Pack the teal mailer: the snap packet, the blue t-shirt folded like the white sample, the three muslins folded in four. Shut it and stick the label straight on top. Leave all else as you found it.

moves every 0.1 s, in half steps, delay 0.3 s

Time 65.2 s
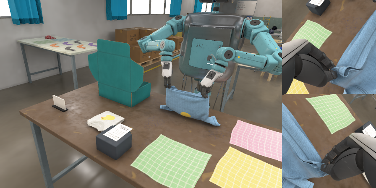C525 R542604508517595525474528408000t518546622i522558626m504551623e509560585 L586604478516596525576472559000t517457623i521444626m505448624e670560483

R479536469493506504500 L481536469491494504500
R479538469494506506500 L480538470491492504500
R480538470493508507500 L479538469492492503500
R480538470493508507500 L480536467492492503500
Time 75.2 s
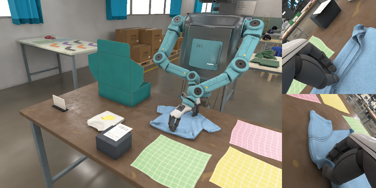C525 R585647504500600496490496401001t517546617i520560622m504565622e537586583 L546645461491599492575512565006t515464625i521443626m504443625e633574504

Rt498480505i500509502m500507502
Ri500510503m500507502
Ri500509502m500506502
Rt500494501i501506501
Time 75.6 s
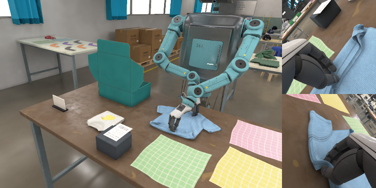C525 R585647504500600496490496401009t516538621i521561623m504564624e537586583 L546645461491599492575512565006t515464624i521443626m504443625e633574504

Rt500495501i501505501
Rt500500501i500499501m500499501
Rt501504500i500497500m500499500
Rt501515497i499490498m500495499
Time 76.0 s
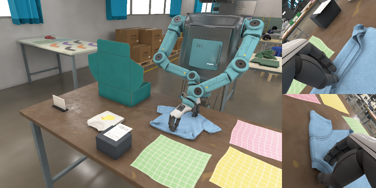C525 R585646504500600496490496401029t515526624i521570625m504570625e537586583 L546645461491599492575512565005t515464624i521443626m504443625e633574504

Rt502525492i499483495m500491497
Rt502520493i499486495
Rt502518493i500487496m500492498 Lt500501499
Rt502515494i500489496m500494498
Rt503520490i500484493m500493497
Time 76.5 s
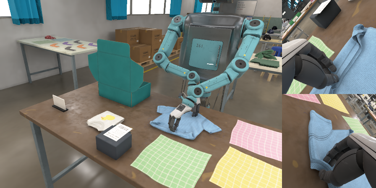C525 R585647504500600496490496401011t516538622i521562624m504565624e537586583 L546645461491599492575512565005t515464624i521443626m504443625e633574504

Rt503521489i499482492m500493498
Rt503522488i499480492m500493498 Lt500501500i500502499
Rt503522488 Lt501495499i500505498m500502499
Rt503523488i498479491m501493498 Lt501490497i499508497m500504498
